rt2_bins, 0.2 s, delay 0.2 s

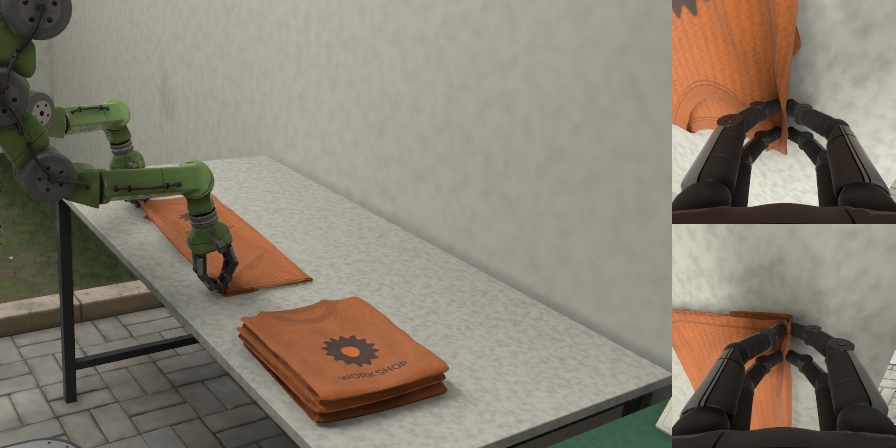R 461 -181 26, 26 0 -96, -96 0 -26, 0, tips 18 -4 147, 18 13 147, -18 8 148, -18 -8 147. L 466 409 27, 26 0 -96, -96 0 -26, 0, tips 19 7 147, 18 -9 147, -18 -8 147, -18 9 147. Base. Camera -218 -1695 775, 51 79 -34, 85 -51 8

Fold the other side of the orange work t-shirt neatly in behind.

0 124 128 128 128 128 128 255 128 128 128 128 128 128 128 128 128 128 128 128 123 128 128 128 128 128 255 128 128 128 128 128 128 128 128 128 128 128 128 128 128 128
